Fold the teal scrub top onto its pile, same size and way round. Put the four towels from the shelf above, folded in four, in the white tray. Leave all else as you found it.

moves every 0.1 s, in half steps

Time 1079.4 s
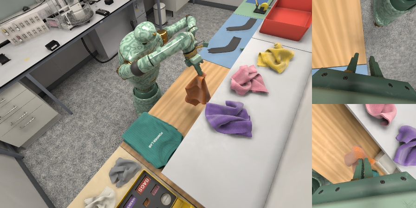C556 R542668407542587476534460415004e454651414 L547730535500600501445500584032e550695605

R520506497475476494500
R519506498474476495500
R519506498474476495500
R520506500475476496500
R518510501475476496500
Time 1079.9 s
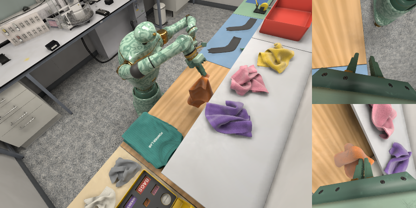C556 R547669407551580468547443433004e453653411 L547730535500600501445500584032e550695605

R515520504475478496500
R505548506479484498500
R494574512483490500500
R489586518485494504500
R486588521485496504500
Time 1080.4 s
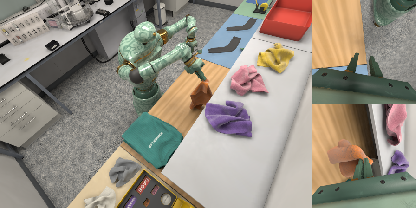C556 R549684409557572460555430454004e451658406 L547730535500600501445500584032e550695605

R476582528
R465578533
R457574537
R457576537
R457574539500500503500
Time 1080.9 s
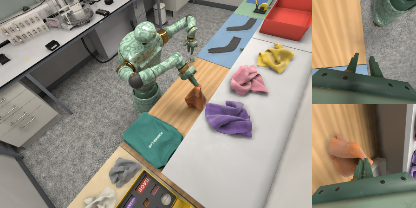C556 R541705418557570458556429457004e449663401 L547730535500600501445500584032e550695605

R457572539501500504500
R453572540504500505500
R453572540504500505500
R450572540504500505500
R451570541502500506500
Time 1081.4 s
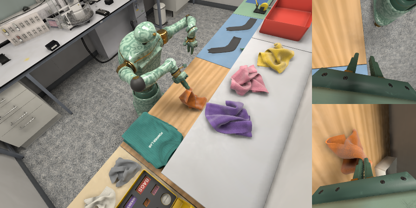C556 R530723427555573459558431456004e451668399 L547730535500600501445500584032e550695605

R451570541503500508500
R449570543507500510500
R449570543507498510500
R449570543507498510500
R449568545507500510500
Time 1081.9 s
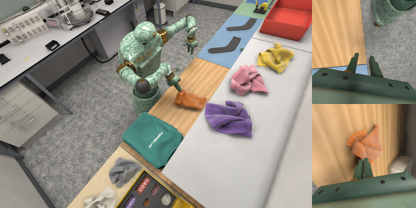C556 R517742438550578463562437453004e457675400 L547730535500600501445500584032e550695605

R447566547507500512500
R446564548507500512500
R449560545508500511500
R467536529
R486512511502500503500
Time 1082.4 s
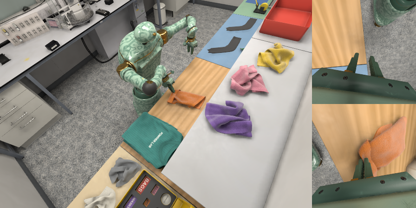C556 R504759451543584468567446449004e466684404 L547730535500600501445500584032e550695605

hold
hold
hold
hold
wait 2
R507462500501500502500
